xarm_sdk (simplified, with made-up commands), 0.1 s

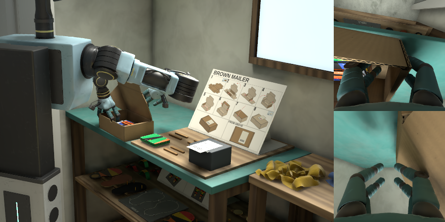R 580 -172 996, 48 60 -64, -78 62 0, 21, tips 19 -19 131, 19 18 131, -19 19 131, -19 -19 131. L 569 27 871, 20 -11 -97, 41 91 -2, 37, tips 19 27 131, 19 -27 131, -19 -26 131, -19 27 131. Base. Camera -1336 -968 1561, 90 34 -28, 35 -94 2
right.set_servo_cartesian([580.1, -171.7, 995.8, -179.9, 50.3, -128.5])
right.set_gripper_position(161)
right.move_thumb(18.6, -19.4, 131.2)
right.move_index(18.6, 18.0, 131.4)
right.move_middle(-18.6, 18.6, 131.2)
right.move_ring(-18.6, -18.6, 130.9)
left.set_servo_cartesian([568.6, 27.3, 871.3, -178.8, 13.2, 156.1])
left.set_gripper_position(282)
left.move_thumb(18.7, 26.6, 131.0)
left.move_index(18.6, -26.6, 130.6)
left.move_middle(-18.6, -26.4, 131.1)
left.move_ring(-18.6, 26.7, 130.9)
base.move(0.0, 0.0, 0.0)

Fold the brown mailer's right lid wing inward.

right.set_servo_cartesian([574.1, -181.0, 994.0, -180.1, 50.3, -128.7])
right.set_gripper_position(270)
right.move_thumb(18.7, -22.2, 130.9)
right.move_index(18.6, 30.0, 131.4)
right.move_middle(-18.6, 23.1, 130.7)
right.move_ring(-18.6, -22.8, 131.4)
left.set_servo_cartesian([569.6, 24.1, 859.0, -179.9, 14.0, 156.4])
left.set_gripper_position(483)
left.move_thumb(18.7, 26.5, 131.0)
left.move_index(18.6, -52.7, 132.6)
left.move_middle(-18.6, -26.8, 131.2)
left.move_ring(-18.6, 26.9, 130.9)
